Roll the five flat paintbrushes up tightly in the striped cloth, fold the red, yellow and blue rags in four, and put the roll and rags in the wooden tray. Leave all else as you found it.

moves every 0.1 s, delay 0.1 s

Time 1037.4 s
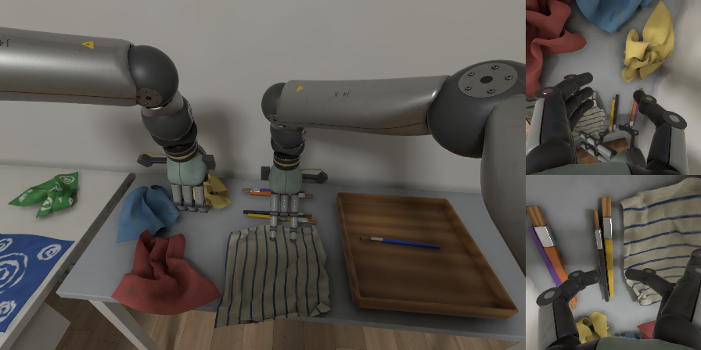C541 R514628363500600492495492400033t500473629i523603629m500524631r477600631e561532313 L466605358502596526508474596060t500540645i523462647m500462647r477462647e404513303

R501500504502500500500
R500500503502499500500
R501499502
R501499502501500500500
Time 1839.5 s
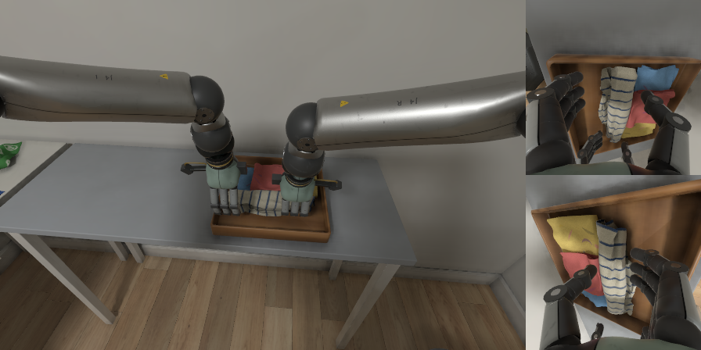C541 R521623371503590544494544410049t500466645i523533646m500533646r477533647e580528310 L481619371506597525506475597089t500553646i523447647m500447647r477447647e417527316

R481498503 L485490494489500500500
R482499503 L486490494489500500500
R484499503501500500500 L488491495491500501500
R487499502e484499501 L490493496492501501500
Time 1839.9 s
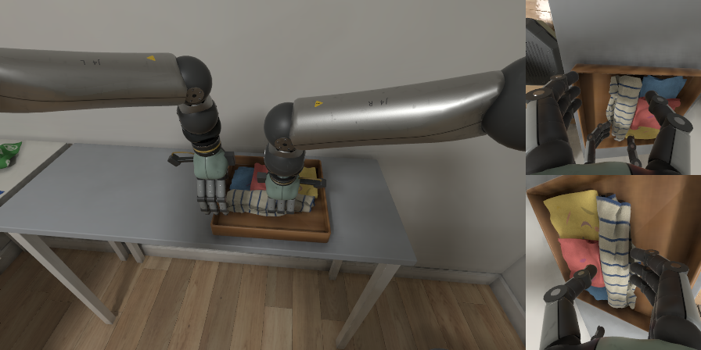C541 R512623373503589545494546411049t500466645i523533646m500533646r477533647e573529312 L474615369507599509506491599098t500559645i523443647m500443647r477443647e416525315

R491499501501500500500e488500501 L493494497494500500500
R494499500 L496496497497500500500
L498498497
R500499499
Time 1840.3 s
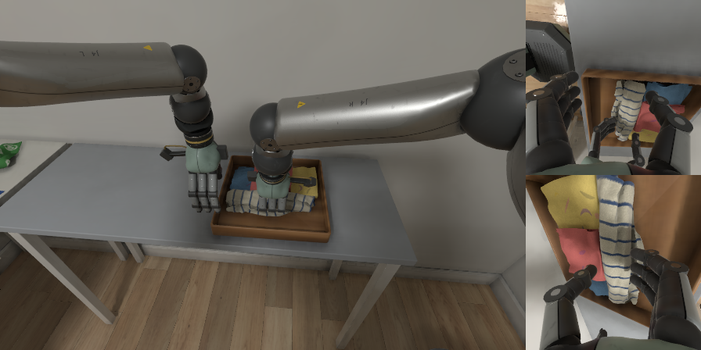C541 R508623374503589546494547412049t500466645i523533646m500533646r477533647e568528312 L471613367507600500507499600099t500559645i523443647m500443647r477443647e416524314

hold
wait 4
R500500499
R500501500
R500502500
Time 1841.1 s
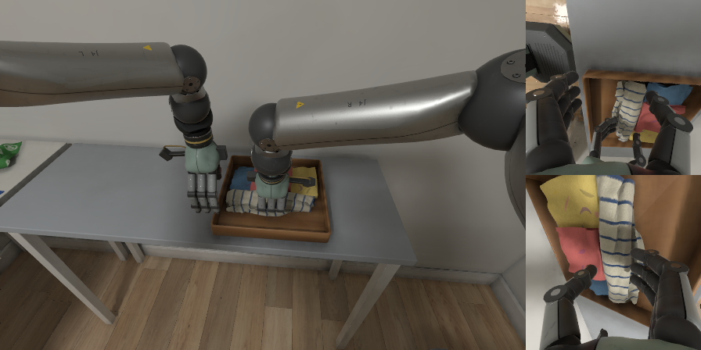C541 R507623374503589546494547412049t500466645i523533646m500533646r477533647e567528312 L471613367507600500507500600099t500559645i523443647m500443647r477443647e416524314

R500503500
R500503500
R500503500501500500500
R500503500
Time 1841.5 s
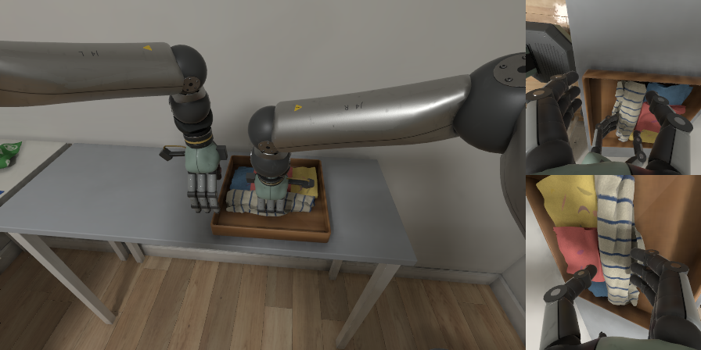C541 R507624374503588547494547412049t500466645i523533646m500533646r477533647e567530313 L471613367507600500507500600099t500559645i523443647m500443647r477443647e416524314

R500503499
R501503500
R501503500
R500503500
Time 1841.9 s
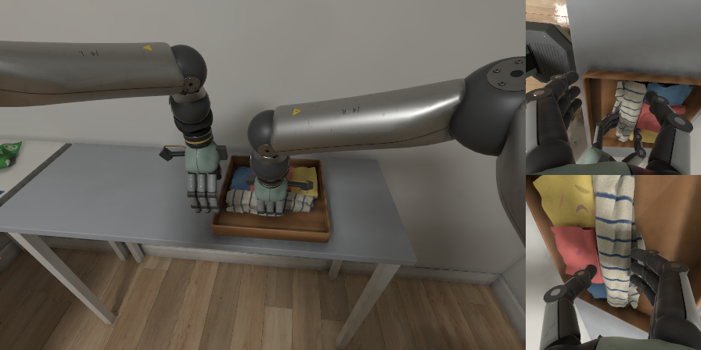C541 R507626375503588547494547412049t500466645i523533646m500533646r477533647e566531313 L471613367507600500507500600099t500559645i523443647m500443647r477443647e416524314

R500503500
R500503500
R500503499
R501503499
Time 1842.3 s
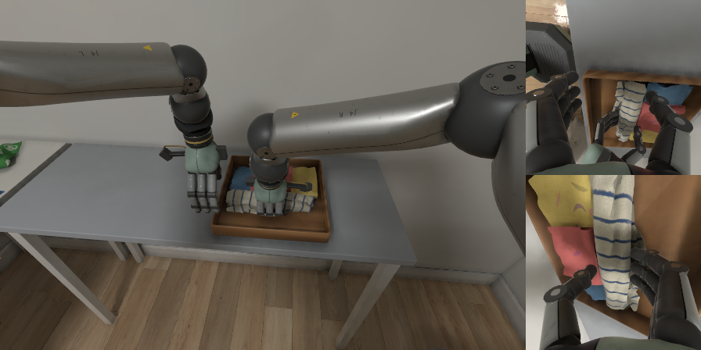C541 R506628375503588547494547412049t500466645i523533646m500533646r477533647e566532313 L471613367507600500507500600099t500559645i523443647m500443647r477443647e416524314

R501503499
R501503499
R500502499
R500502499
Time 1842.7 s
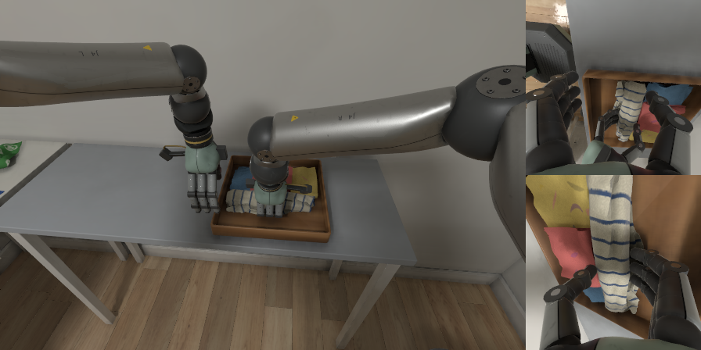C541 R506630375503588547494547412049t500466645i523533646m500532646r477533647e566533314 L471613367507600500507500600099t500559645i523443647m500443647r477443647e416524314

R500502499
hold
R501499499
hold
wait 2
